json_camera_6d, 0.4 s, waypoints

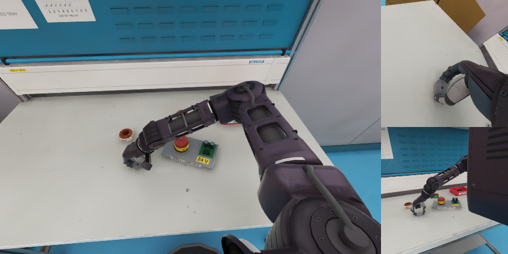R -196 137 606, 0 67 74, -98 -13 12, 31, tips 13 16 104, 21 59 105, 5 61 105, -8 33 52, -17 33 46. Base. Head -28 48. Camera 555, 0 -67 -74
{"arm": {"position": [-0.196, 0.137, 0.606], "rotation": [-0.182, 0.731, -0.658, -0.983, -0.134, 0.122], "gripper": 0.031, "thumb": [0.013, 0.016, 0.104], "index": [0.021, 0.059, 0.105], "middle": [0.005, 0.061, 0.105], "ring": [-0.008, 0.033, 0.052], "little": [-0.017, 0.033, 0.046]}, "base": [0.000, 0.000, 0.000], "head": [-0.489, 0.837]}

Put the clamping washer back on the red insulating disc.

{"arm": {"position": [-0.196, 0.130, 0.599], "rotation": [-0.182, 0.731, -0.657, -0.983, -0.132, 0.125], "gripper": 0.017, "thumb": [0.014, 0.034, 0.099], "index": [0.019, 0.048, 0.102], "middle": [0.005, 0.052, 0.102], "ring": [-0.008, 0.033, 0.049], "little": [-0.018, 0.034, 0.044]}, "base": [0.000, 0.000, 0.000], "head": [-0.488, 0.837]}
